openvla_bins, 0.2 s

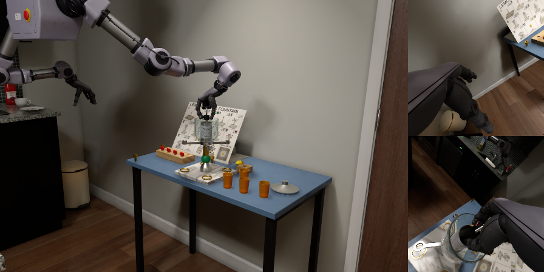R 10 -89 1548, -1 97 24, -89 -12 44, 34, tips 15 22 124, 23 71 126, 5 72 126, -11 40 66, -27 38 60. L -672 -185 1930, -1 97 24, -65 17 -74, 96, tips 15 12 123, 26 -105 124, 5 -106 125, -16 -106 122, -40 -102 103. Base. Camera 562, 1 -97 -24

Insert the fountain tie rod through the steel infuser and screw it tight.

128 128 128 128 130 128 66 128 130 128 128 126 128 128 125 128 128 128 128 128 128 128 128 128 128 128 128 128 255 128 128 128 128 128 128 128 128 128 128 128 128 128 128 128 128 128 128
